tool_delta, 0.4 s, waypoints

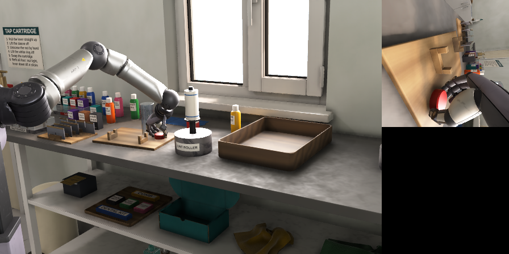R -140 486 1604, 23 87 44, -88 -1 47, 36, tips 13 16 104, 17 68 105, 3 62 106, -11 59 102. Base. Camera 509, -1 28 96, 100 4 0

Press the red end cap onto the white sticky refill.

R491497486501500500481t503537485i501474494m501482493r500497500 B500500500
